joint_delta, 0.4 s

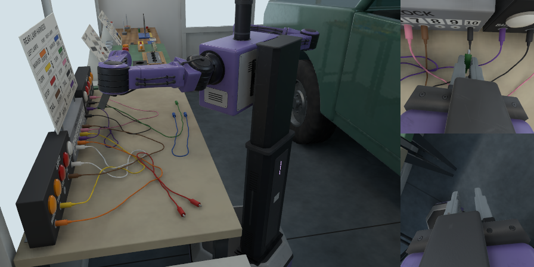R joints 94 110 93 136 -72 -87 53, 399 -410 119, 42 0 -91, -1 -100 0, 30. L joints 115 74 62 123 -83 -100 121, 490 359 86, 34 29 -89, 66 -75 0, 13. Torso joints 712. Base. Camera -648 1110 626, 56 -69 -46, -78 -63 0

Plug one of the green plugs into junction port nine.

L469506459463413527560488 B500500500
